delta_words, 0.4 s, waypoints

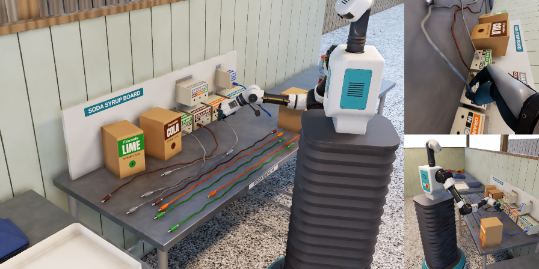R 110 960 2143, -41 74 53, -79 0 -62, 3, tips 15 34 124, 16 58 126, 7 45 62, -10 43 56, -22 42 51. Base. Camera 1053, 0 44 90, 100 -1 0

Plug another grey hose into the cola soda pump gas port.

R left 35 down 23 near 8 ccw 12 close 3t503524491i505477490m500500501r500500500l501499501 B500500500
